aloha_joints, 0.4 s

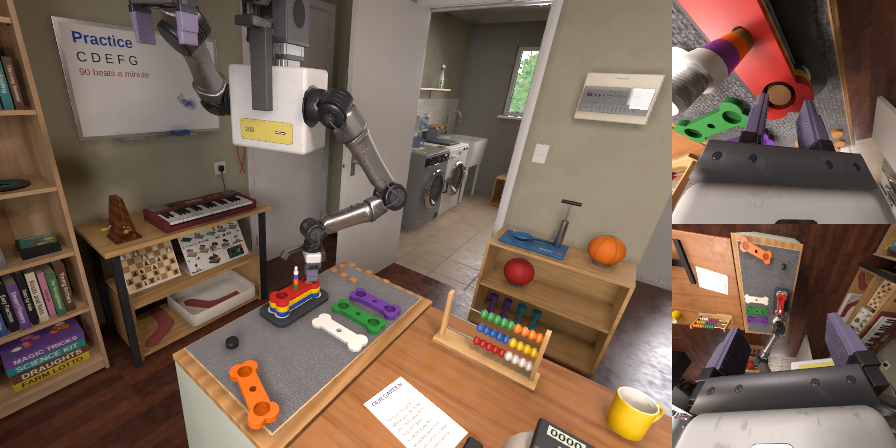R joints 124 -19 -108 21 -50 110 -138, 569 100 818, 0 0 -100, 0 -100 0, 94. L joints -29 32 -31 119 8 -78 -14, 147 216 109, 1 0 -100, -82 -57 -1, 37. Torso joints 719. Base. Camera 1116 670 763, -86 -33 -39, -38 92 6
[-0.499, 0.558, -0.548, 2.085, 0.146, -1.363, -0.240, 0.39, 2.168, -0.337, -1.893, 0.365, -0.881, 1.916, -2.409, 1.00, 0.719, 0.000, 0.000, 0.000]

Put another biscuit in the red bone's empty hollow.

[-0.675, 0.679, -0.585, 2.127, 0.061, -1.203, -0.262, 0.39, 2.168, -0.337, -1.893, 0.365, -0.881, 1.916, -2.409, 1.00, 0.719, 0.000, 0.000, 0.000]
